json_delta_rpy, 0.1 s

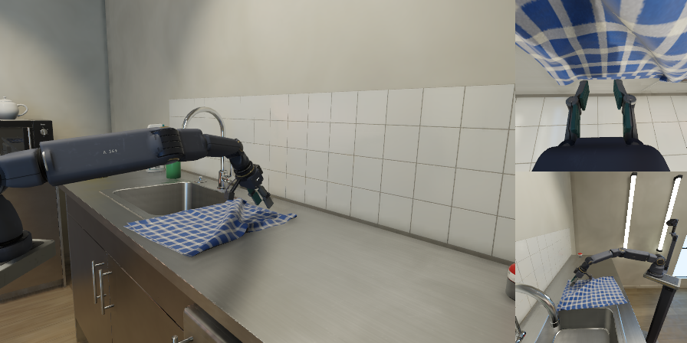R 563 565 959, 38 45 -81, -77 64 0, 42. Camera 641 -544 1247, -9 98 -17, 100 9 2

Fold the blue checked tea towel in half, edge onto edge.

{}
